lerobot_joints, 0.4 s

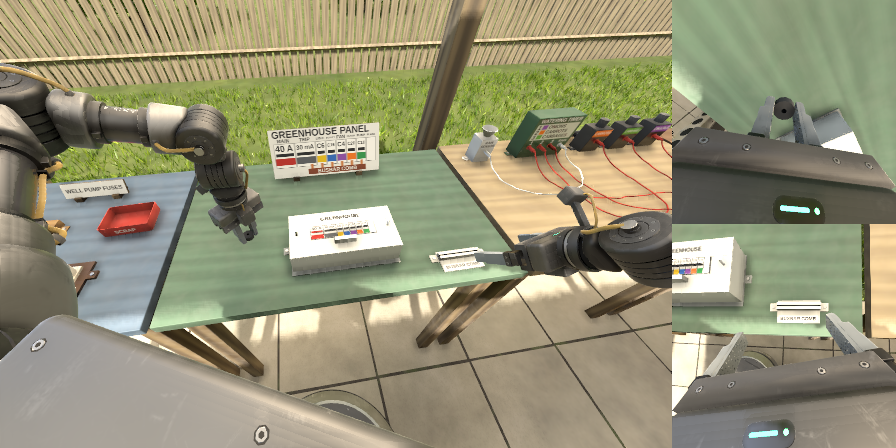R joints 105 57 -106 132 -50 -19 -58, 509 -233 1036, 49 37 -79, 61 -79 0, 110. L joints 106 52 -118 118 -72 2 42, 450 357 946, 0 0 -100, 93 -38 0, 27. Torso joints 761. Base. Head 16 49. Camera 125 21 1454, 63 18 -75, 28 -96 0
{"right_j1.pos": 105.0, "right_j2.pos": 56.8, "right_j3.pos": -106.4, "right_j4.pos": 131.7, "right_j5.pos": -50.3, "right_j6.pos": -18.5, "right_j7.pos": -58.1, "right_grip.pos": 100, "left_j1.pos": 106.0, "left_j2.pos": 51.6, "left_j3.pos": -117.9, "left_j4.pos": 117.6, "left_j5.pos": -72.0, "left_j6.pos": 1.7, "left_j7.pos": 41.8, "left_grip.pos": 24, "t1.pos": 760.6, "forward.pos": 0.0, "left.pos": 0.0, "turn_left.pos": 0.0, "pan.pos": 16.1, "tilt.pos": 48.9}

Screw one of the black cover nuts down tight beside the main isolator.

{"right_j1.pos": 105.0, "right_j2.pos": 56.8, "right_j3.pos": -106.4, "right_j4.pos": 131.7, "right_j5.pos": -50.2, "right_j6.pos": -18.5, "right_j7.pos": -58.1, "right_grip.pos": 100, "left_j1.pos": 106.9, "left_j2.pos": 42.0, "left_j3.pos": -116.8, "left_j4.pos": 114.5, "left_j5.pos": -70.9, "left_j6.pos": 5.4, "left_j7.pos": 93.8, "left_grip.pos": 16, "t1.pos": 760.3, "forward.pos": 0.0, "left.pos": 0.0, "turn_left.pos": 0.0, "pan.pos": 15.9, "tilt.pos": 48.9}
